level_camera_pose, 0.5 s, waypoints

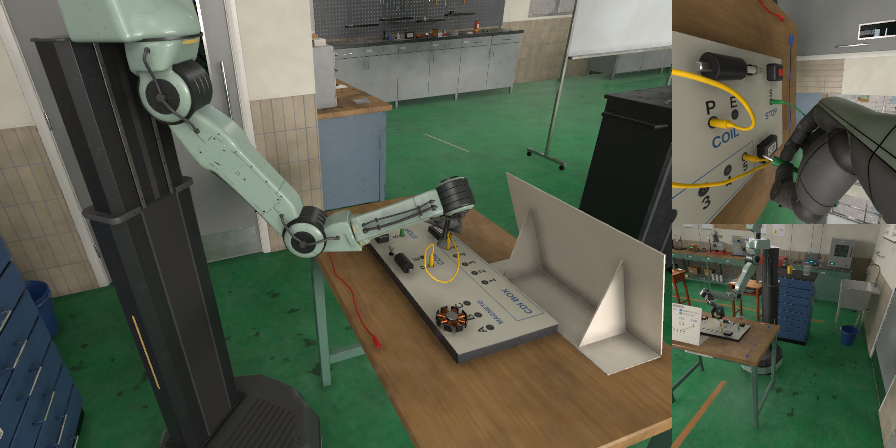R 281 566 993, 58 69 44, -65 6 76, 0, tips 22 42 128, 25 65 131, 8 54 75, -14 52 67. Base. Camera 700, -2 48 88, 100 5 0
R570642498558569544435506576000t500500500i500500500m500500500r500500500 B500500500

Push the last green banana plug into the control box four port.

R578654502547571553425500567000t503518491i504483489r500499500
